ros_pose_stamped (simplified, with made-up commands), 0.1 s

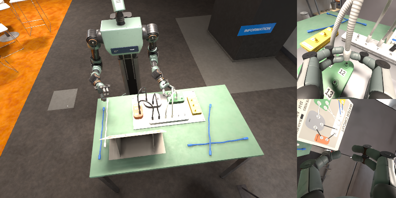R 533 -162 284, 90 44 -1, -17 36 92, 23, tips 0 -20 129, 12 19 131, -12 20 131. L 447 354 112, 79 46 -40, 50 -86 0, 10, tips 0 15 129, 12 -13 130, -12 -12 131. Base. Camera 1305 95 1188, -62 4 -78, 11 99 -4
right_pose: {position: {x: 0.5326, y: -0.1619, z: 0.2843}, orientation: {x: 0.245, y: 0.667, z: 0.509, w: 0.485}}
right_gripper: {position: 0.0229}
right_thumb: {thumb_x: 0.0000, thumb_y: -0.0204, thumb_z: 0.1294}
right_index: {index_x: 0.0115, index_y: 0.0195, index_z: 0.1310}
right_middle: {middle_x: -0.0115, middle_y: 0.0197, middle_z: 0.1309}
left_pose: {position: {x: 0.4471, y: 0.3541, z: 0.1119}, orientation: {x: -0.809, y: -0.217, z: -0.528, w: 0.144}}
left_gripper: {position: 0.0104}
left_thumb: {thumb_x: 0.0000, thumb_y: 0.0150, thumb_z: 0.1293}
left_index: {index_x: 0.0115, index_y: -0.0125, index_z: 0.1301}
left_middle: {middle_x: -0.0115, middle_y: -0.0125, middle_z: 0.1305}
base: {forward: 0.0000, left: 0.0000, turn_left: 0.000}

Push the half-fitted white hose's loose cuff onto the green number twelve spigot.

right_pose: {position: {x: 0.5324, y: -0.1617, z: 0.2844}, orientation: {x: 0.245, y: 0.667, z: 0.509, w: 0.485}}
right_thumb: {thumb_x: 0.0000, thumb_y: -0.0203, thumb_z: 0.1294}
right_index: {index_x: 0.0115, index_y: 0.0194, index_z: 0.1310}
right_middle: {middle_x: -0.0115, middle_y: 0.0198, middle_z: 0.1308}
left_pose: {position: {x: 0.4486, y: 0.3533, z: 0.1102}, orientation: {x: -0.805, y: -0.214, z: -0.534, w: 0.145}}
left_gripper: {position: 0.0000}
left_thumb: {thumb_x: 0.0000, thumb_y: 0.0003, thumb_z: 0.1204}
left_index: {index_x: 0.0115, index_y: -0.0016, index_z: 0.1241}
left_middle: {middle_x: -0.0115, middle_y: 0.0015, middle_z: 0.1207}
base: {forward: 0.0000, left: 0.0001, turn_left: 0.000}
